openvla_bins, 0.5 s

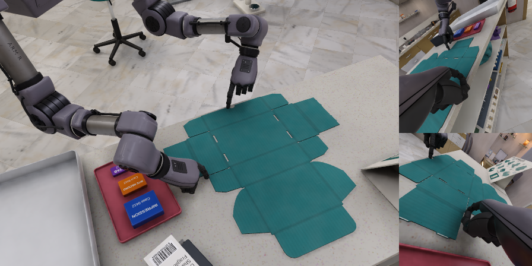R -39 141 833, 3 64 77, 98 -18 12, 0, tips 33 78 95, 26 110 121, 5 41 64, -11 37 59, -27 36 55. L 127 -137 1056, 1 59 80, 31 -77 56, 0, tips 32 -78 94, 27 -111 121, 5 -40 64, -11 -37 59, -27 -36 55. Base. Camera 1487, -6 -65 -75

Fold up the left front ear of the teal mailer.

154 140 115 132 127 129 0 128 128 128 128 128 128 128 128 128 128 128 128 128 128 128 109 136 122 124 129 126 0 128 128 128 128 128 128 128 128 128 128 128 128 128 128 128 128 128 128
